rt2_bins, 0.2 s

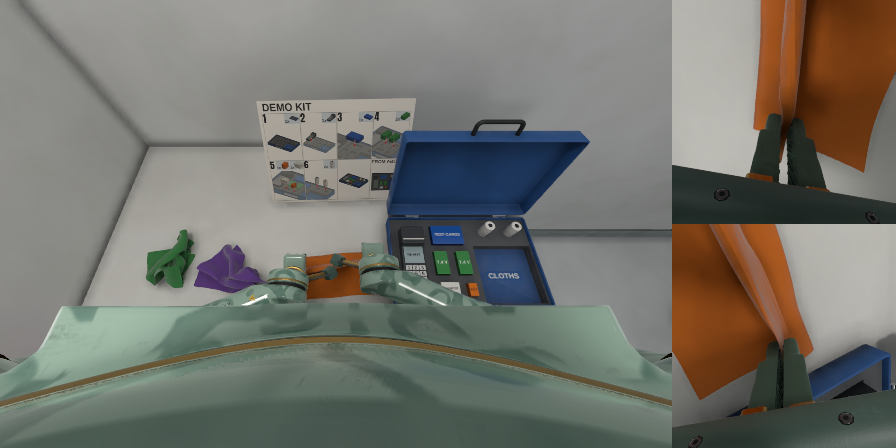R 318 -86 50, 44 -1 -90, 90 0 44, 2. L 290 95 48, 43 1 -90, -90 1 -43, 8. Base. Head 0 63. Camera 85 0 734, 45 0 -89, 0 -100 0

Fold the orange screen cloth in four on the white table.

0 124 128 124 128 119 128 255 122 128 124 127 119 128 244 128 128 128 128 128
